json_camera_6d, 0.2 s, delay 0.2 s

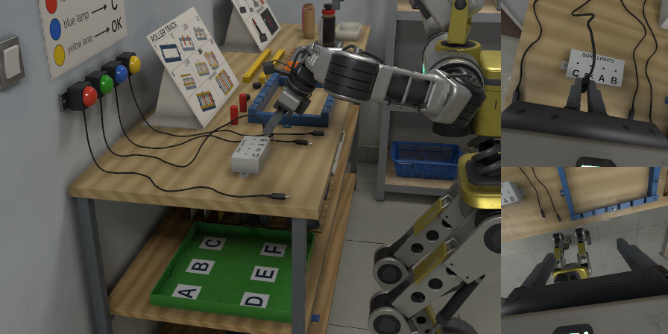R 237 -449 1717, 2 91 42, 22 -42 88, 110. L 46 -94 1533, -51 72 48, 25 -41 88, 12. Base. Camera 1521, -2 -91 -42
{"right": {"position": [0.237, -0.449, 1.717], "rotation": [-0.975, -0.072, 0.211, 0.221, -0.417, 0.881], "gripper": 0.110}, "left": {"position": [0.046, -0.094, 1.533], "rotation": [-0.827, -0.562, -0.028, 0.247, -0.408, 0.879], "gripper": 0.012}, "base": [0.000, 0.000, 0.000]}

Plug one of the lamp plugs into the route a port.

{"right": {"position": [0.237, -0.449, 1.717], "rotation": [-0.975, -0.072, 0.211, 0.221, -0.417, 0.881], "gripper": 0.110}, "left": {"position": [0.033, -0.117, 1.566], "rotation": [-0.634, -0.752, -0.180, 0.238, -0.411, 0.880], "gripper": 0.000}, "base": [0.000, 0.000, 0.000]}
